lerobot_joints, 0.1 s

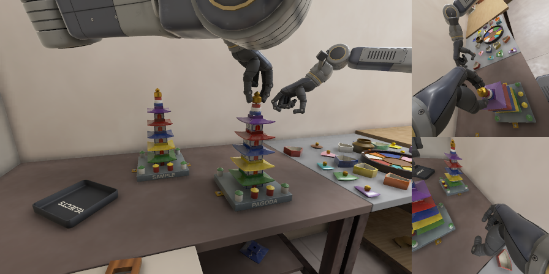R joints 64 81 -87 102 100 -57 4, 466 -153 212, -20 28 -94, 81 58 0, 24, tips 16 20 106, 17 74 107, 6 44 74, -10 41 66, -22 39 59. L joints 46 93 -73 119 98 -66 3, 358 38 284, 1 0 -100, -31 95 0, 29, tips 15 -25 124, 23 -69 126, 6 -69 125, -10 -41 65, -21 -39 59. Torso joints 560. Camera -125 319 334, 92 -27 -29, -28 -96 1
{"right_j1.pos": 63.6, "right_j2.pos": 81.2, "right_j3.pos": -86.5, "right_j4.pos": 101.5, "right_j5.pos": 99.5, "right_j6.pos": -57.2, "right_j7.pos": 3.9, "right_grip.pos": 25, "right_thumb_x.pos": 16.2, "right_thumb_y.pos": 19.7, "right_thumb_z.pos": 106.2, "right_index_x.pos": 16.5, "right_index_y.pos": 74.0, "right_index_z.pos": 107.2, "right_middle_x.pos": 6.4, "right_middle_y.pos": 43.7, "right_middle_z.pos": 74.2, "right_ring_x.pos": -9.6, "right_ring_y.pos": 40.5, "right_ring_z.pos": 65.7, "right_little_x.pos": -21.6, "right_little_y.pos": 38.9, "right_little_z.pos": 59.2, "left_j1.pos": 45.8, "left_j2.pos": 92.6, "left_j3.pos": -73.5, "left_j4.pos": 119.2, "left_j5.pos": 98.0, "left_j6.pos": -66.2, "left_j7.pos": 3.2, "left_grip.pos": 30, "left_thumb_x.pos": 15.0, "left_thumb_y.pos": -24.6, "left_thumb_z.pos": 124.1, "left_index_x.pos": 23.4, "left_index_y.pos": -68.6, "left_index_z.pos": 125.6, "left_middle_x.pos": 6.1, "left_middle_y.pos": -68.8, "left_middle_z.pos": 125.4, "left_ring_x.pos": -9.7, "left_ring_y.pos": -40.7, "left_ring_z.pos": 65.4, "left_little_x.pos": -21.4, "left_little_y.pos": -39.1, "left_little_z.pos": 59.1, "t1.pos": 559.7}

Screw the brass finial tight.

{"right_j1.pos": 63.6, "right_j2.pos": 81.0, "right_j3.pos": -86.8, "right_j4.pos": 101.4, "right_j5.pos": 99.3, "right_j6.pos": -57.0, "right_j7.pos": 3.7, "right_grip.pos": 25, "right_thumb_x.pos": 15.8, "right_thumb_y.pos": 18.9, "right_thumb_z.pos": 106.6, "right_index_x.pos": 16.4, "right_index_y.pos": 74.3, "right_index_z.pos": 107.0, "right_middle_x.pos": 6.4, "right_middle_y.pos": 43.7, "right_middle_z.pos": 74.3, "right_ring_x.pos": -9.7, "right_ring_y.pos": 40.1, "right_ring_z.pos": 65.1, "right_little_x.pos": -21.2, "right_little_y.pos": 38.9, "right_little_z.pos": 58.7, "left_j1.pos": 45.1, "left_j2.pos": 99.5, "left_j3.pos": -75.6, "left_j4.pos": 126.0, "left_j5.pos": 85.1, "left_j6.pos": -64.8, "left_j7.pos": 35.9, "left_grip.pos": 29, "left_thumb_x.pos": 15.0, "left_thumb_y.pos": -26.5, "left_thumb_z.pos": 124.1, "left_index_x.pos": 23.5, "left_index_y.pos": -65.6, "left_index_z.pos": 125.6, "left_middle_x.pos": 6.1, "left_middle_y.pos": -66.3, "left_middle_z.pos": 125.3, "left_ring_x.pos": -9.7, "left_ring_y.pos": -40.8, "left_ring_z.pos": 65.5, "left_little_x.pos": -21.2, "left_little_y.pos": -39.2, "left_little_z.pos": 58.8, "t1.pos": 561.7}
